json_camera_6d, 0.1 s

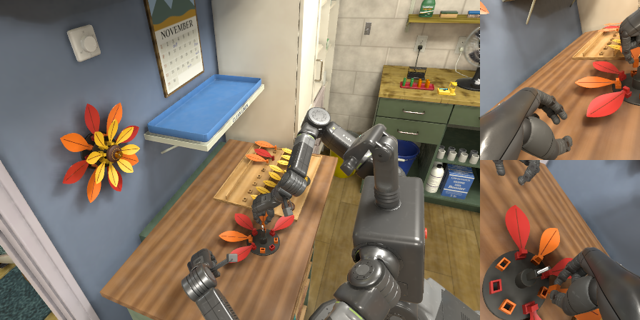R 88 233 1159, 7 74 66, -99 -1 12, 0, tips 15 36 124, 16 57 125, 7 45 63, -11 42 56, -22 42 51. L -83 354 1003, 29 57 77, 46 62 -64, 26, tips 15 -26 124, 24 -68 126, 6 -67 125, -10 -40 66, -21 -39 60. Base. Camera 920, -6 -82 -57
{"right": {"position": [0.088, 0.233, 1.159], "rotation": [-0.092, 0.669, -0.738, -0.993, -0.007, 0.118], "gripper": 0.000, "thumb": [0.015, 0.036, 0.124], "index": [0.016, 0.057, 0.125], "middle": [0.007, 0.045, 0.063], "ring": [-0.011, 0.042, 0.056], "little": [-0.022, 0.042, 0.051]}, "left": {"position": [-0.083, 0.354, 1.003], "rotation": [0.838, -0.539, 0.085, 0.462, 0.617, -0.638], "gripper": 0.026, "thumb": [0.015, -0.026, 0.124], "index": [0.024, -0.068, 0.126], "middle": [0.006, -0.067, 0.125], "ring": [-0.010, -0.040, 0.066], "little": [-0.021, -0.039, 0.060]}, "base": [0.000, 0.000, 0.000]}

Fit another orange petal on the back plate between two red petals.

{"right": {"position": [0.088, 0.235, 1.161], "rotation": [-0.110, 0.672, -0.732, -0.991, -0.022, 0.128], "gripper": 0.000, "thumb": [0.017, 0.050, 0.119], "index": [0.019, 0.043, 0.120], "middle": [0.007, 0.045, 0.062], "ring": [-0.010, 0.042, 0.056], "little": [-0.021, 0.042, 0.051]}, "left": {"position": [-0.083, 0.354, 1.003], "rotation": [0.838, -0.539, 0.085, 0.461, 0.616, -0.638], "gripper": 0.026, "thumb": [0.015, -0.026, 0.124], "index": [0.024, -0.068, 0.126], "middle": [0.006, -0.068, 0.125], "ring": [-0.010, -0.040, 0.067], "little": [-0.021, -0.039, 0.060]}, "base": [0.000, 0.000, 0.000]}
